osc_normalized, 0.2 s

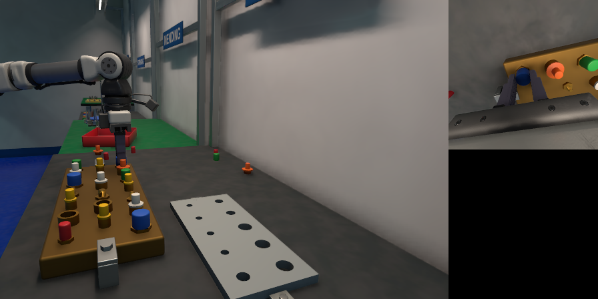R 580 211 59, 1 -1 -100, -4 -100 1, 25. Base. Camera 492 -553 256, 44 87 -23, 90 -44 3

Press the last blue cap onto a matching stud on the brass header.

[0.000, 0.000, 0.022, 0.000, 0.000, 0.000, 0.31, 0.000, 0.000, 0.000]
